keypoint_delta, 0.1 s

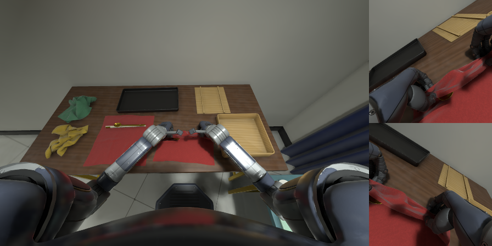R 93 658 346, -15 99 -2, 0 2 100, 11, tips 16 37 122, 21 62 124, 5 65 124, -12 63 122, -28 64 109. L -79 659 341, 15 99 -1, -1 -1 -100, 11, tips 16 -38 121, 21 -63 124, 5 -65 124, -13 -63 122, -28 -65 109. Base. Head 0 57. Camera 674, 0 84 54, 100 0 0

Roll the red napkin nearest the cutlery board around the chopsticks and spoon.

R500502500500499503500499494t500502499i500499499m500498500r500497500l500498500 L500501500501501503501501494t500499500i500501500m499501500r500502500l500501500 B500500500
